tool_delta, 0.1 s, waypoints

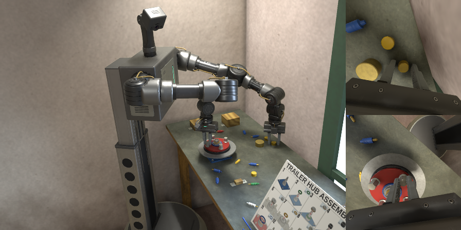R 108 875 1487, 0 100 0, -92 0 40, 17. L 485 957 1568, 0 100 0, 94 0 -33, 39. Base. Camera 971, -4 43 90, 100 9 0

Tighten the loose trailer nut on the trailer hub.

R500500499499501515493 L501500500500499501500
